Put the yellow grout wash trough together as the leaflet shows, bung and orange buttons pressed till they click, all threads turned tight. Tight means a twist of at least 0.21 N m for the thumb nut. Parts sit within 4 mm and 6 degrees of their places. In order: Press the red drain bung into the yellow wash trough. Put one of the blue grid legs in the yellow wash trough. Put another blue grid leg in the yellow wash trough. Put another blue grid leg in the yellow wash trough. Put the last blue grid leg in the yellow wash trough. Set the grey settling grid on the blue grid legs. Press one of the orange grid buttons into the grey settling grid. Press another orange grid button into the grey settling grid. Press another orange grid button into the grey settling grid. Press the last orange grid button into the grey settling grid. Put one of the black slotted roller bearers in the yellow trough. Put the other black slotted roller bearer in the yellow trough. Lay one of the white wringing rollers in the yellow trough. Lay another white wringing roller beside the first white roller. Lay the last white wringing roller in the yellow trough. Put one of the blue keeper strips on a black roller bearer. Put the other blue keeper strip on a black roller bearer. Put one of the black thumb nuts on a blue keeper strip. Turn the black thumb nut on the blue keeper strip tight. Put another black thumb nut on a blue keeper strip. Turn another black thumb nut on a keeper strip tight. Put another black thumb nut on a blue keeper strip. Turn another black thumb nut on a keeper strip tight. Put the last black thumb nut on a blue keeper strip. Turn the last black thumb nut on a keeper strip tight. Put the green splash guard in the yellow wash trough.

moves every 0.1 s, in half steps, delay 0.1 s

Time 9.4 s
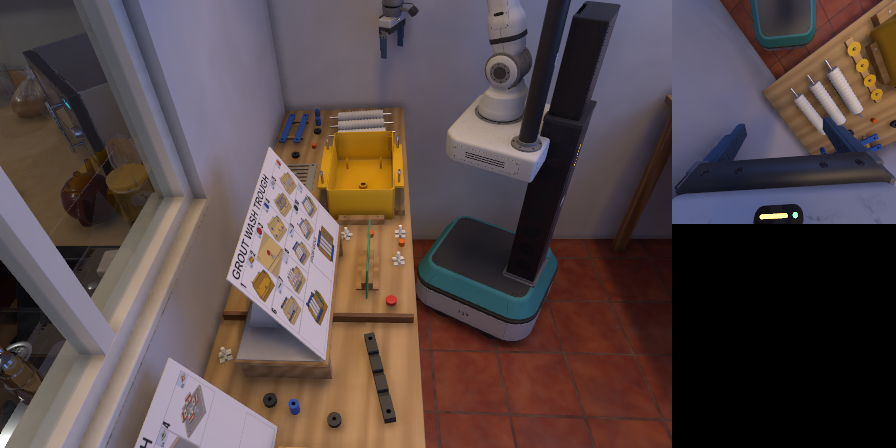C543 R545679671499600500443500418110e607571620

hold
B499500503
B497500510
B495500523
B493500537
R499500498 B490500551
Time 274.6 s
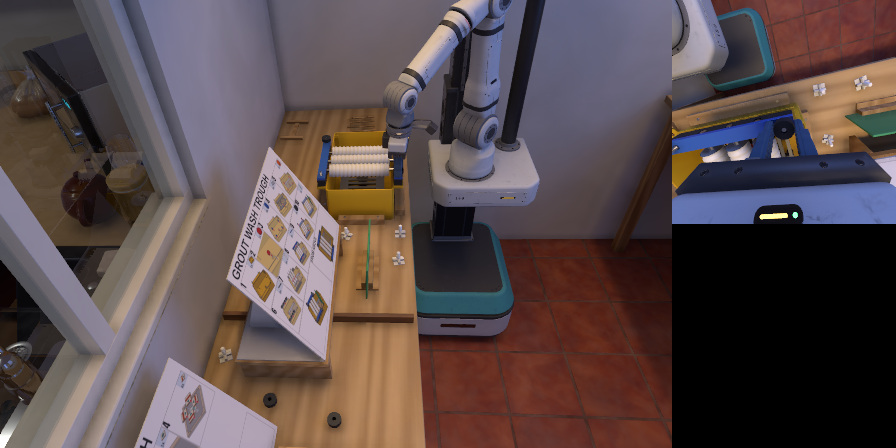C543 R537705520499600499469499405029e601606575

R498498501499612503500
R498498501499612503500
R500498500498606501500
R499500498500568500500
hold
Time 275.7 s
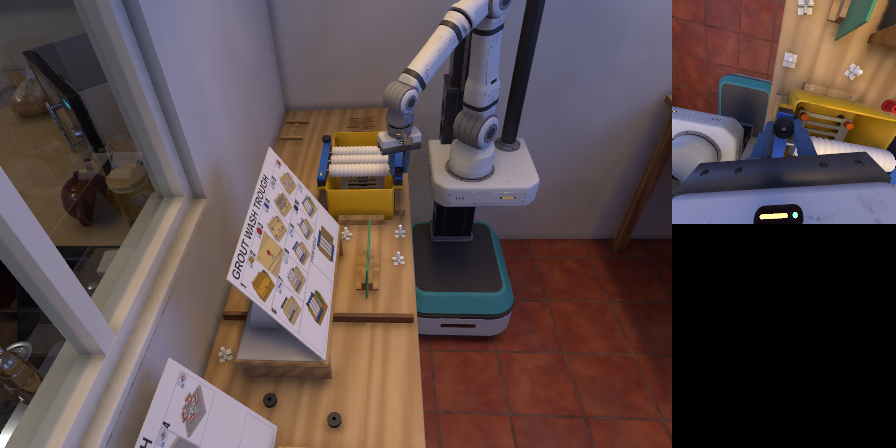C543 R537705520499600500402499482027e601606575

hold
hold
hold
R500500500500506500500
R500498500500506500510
R500498500500506500508
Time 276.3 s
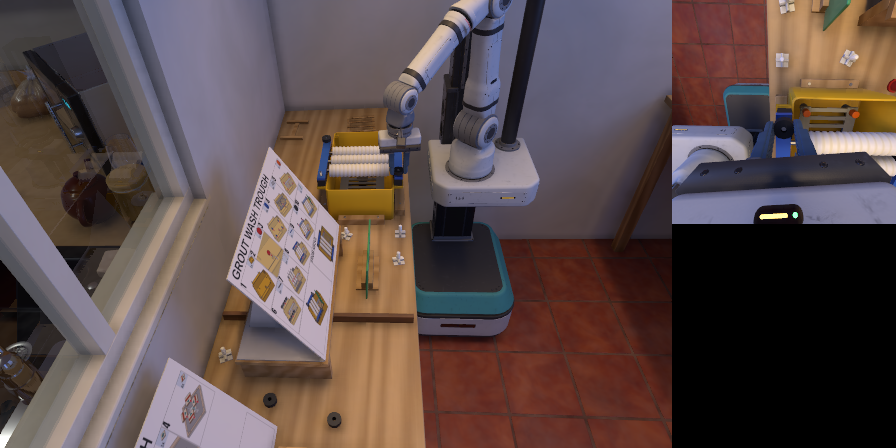C543 R537705520499600500400499496027e601606575

hold
R500500500
hold
hold
hold
hold
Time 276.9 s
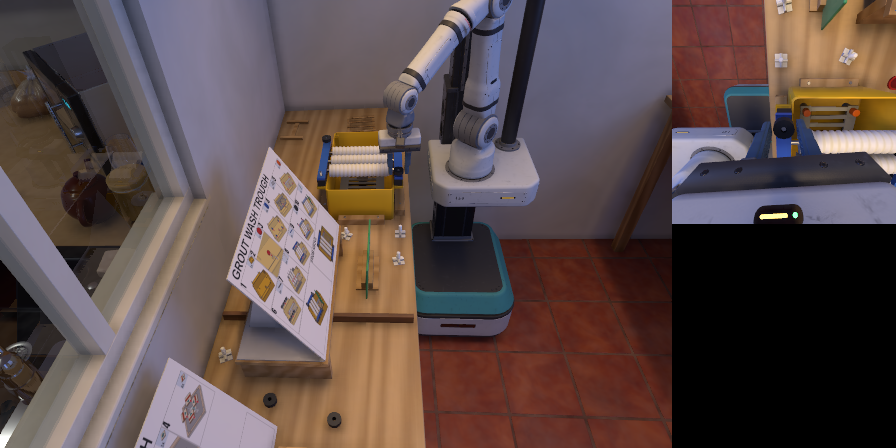C543 R537705520499600500400499499035e601606575

hold
R497466499500498500500
R490438499500492500500
R471440494500474500500
R447462485500456500505
R427490478501442497500
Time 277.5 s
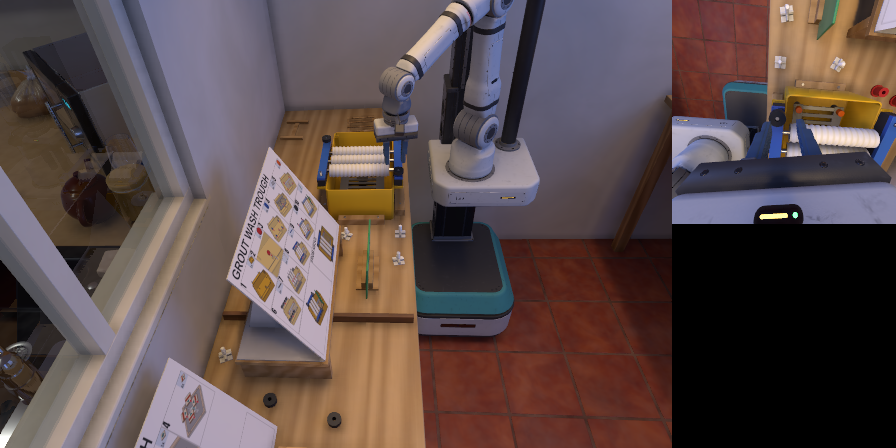C543 R533695519499600499401499485035e603606576

R421510479501436497500
R432516482500446500500
R453512488500462500500
R478506494500480500500
hold
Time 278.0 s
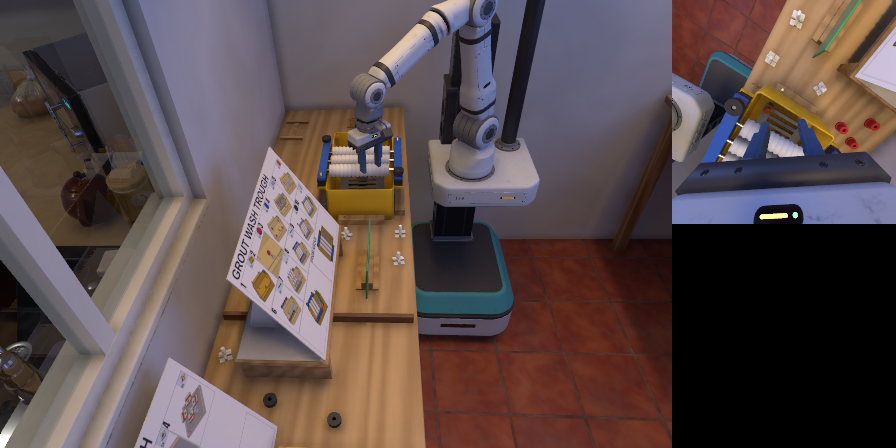C543 R516697515500600500418500443040e589608566

hold
hold
hold
B504500500
B511500501
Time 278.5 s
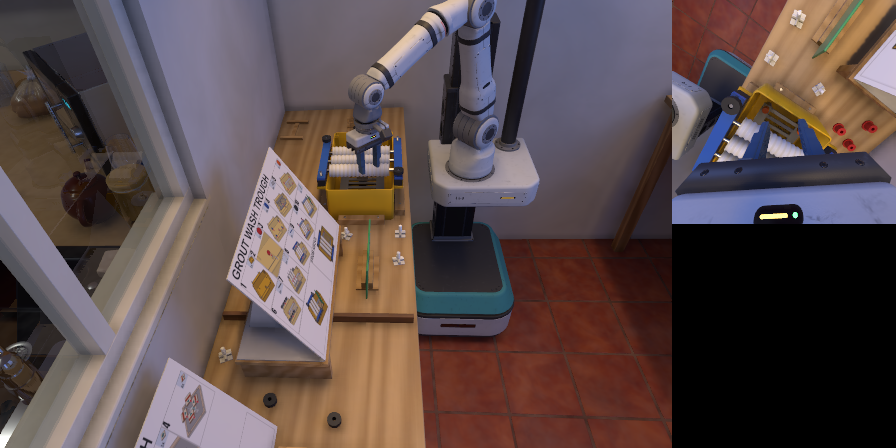C543 R516697514500600500418500442040e588608566

B519500503
B527500505
B534500507
B540501509
B545501512
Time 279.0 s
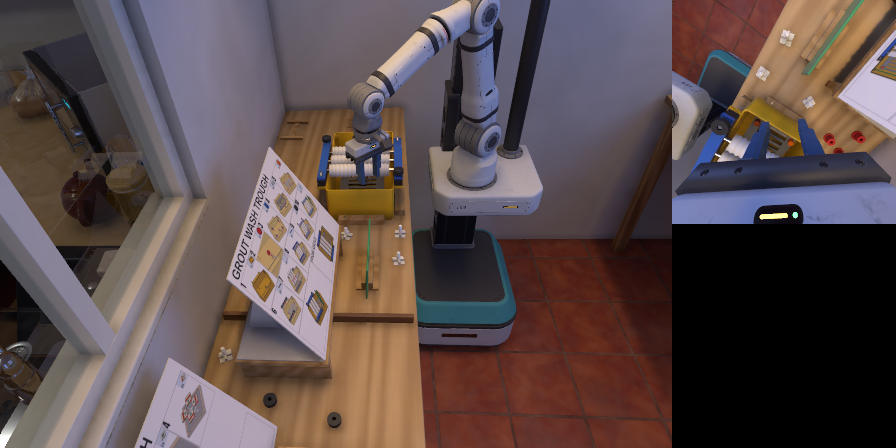C543 R515697500500600499418500442040e587608554

B550501512
B553501512
B554501512
B554501512
B553502512
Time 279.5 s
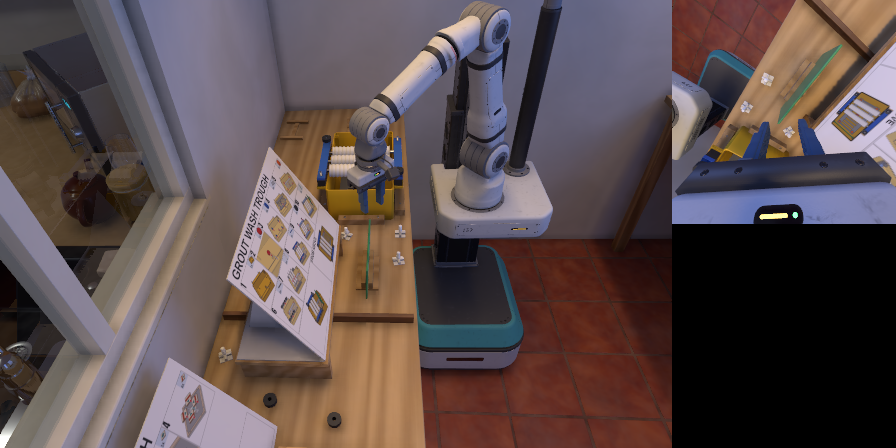C543 R516697470500600500420500440040e586608527

B551502511
B548502509
B543502507
B537502505
B530502502
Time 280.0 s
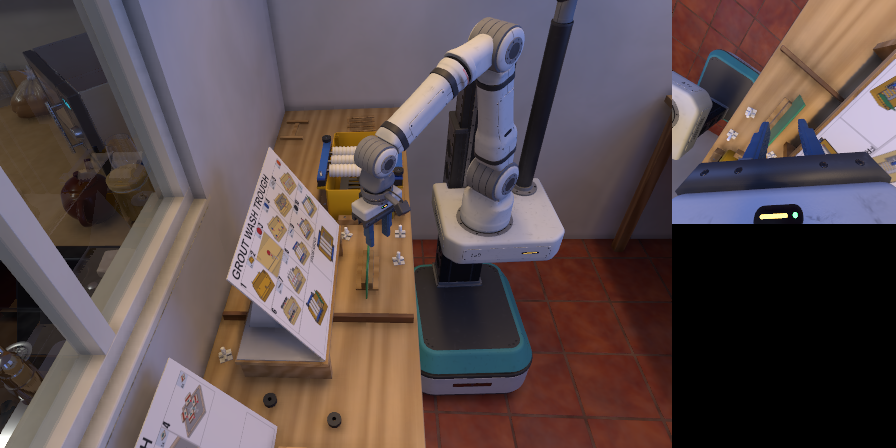C543 R518697440500600500423500437040e586608496

B523502499
B515502497
hold
B505503496
B511503495
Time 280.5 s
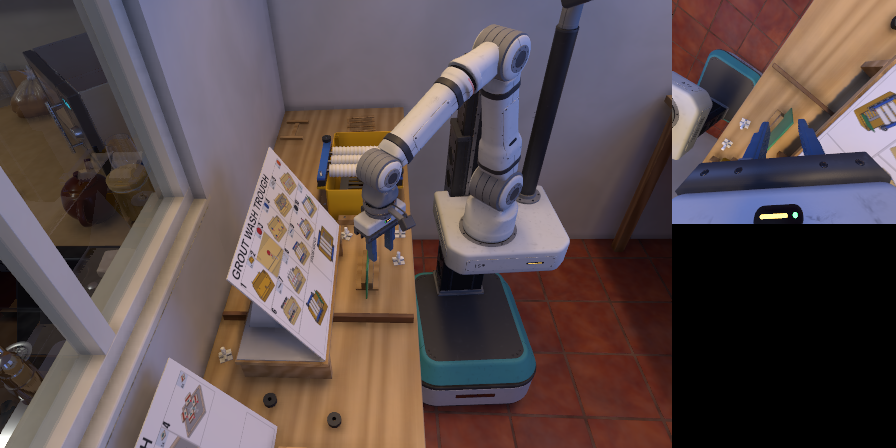C543 R518697432500600500423500436040e586608489

B518502494
B525502493
B532502491
B539502489
B545501487
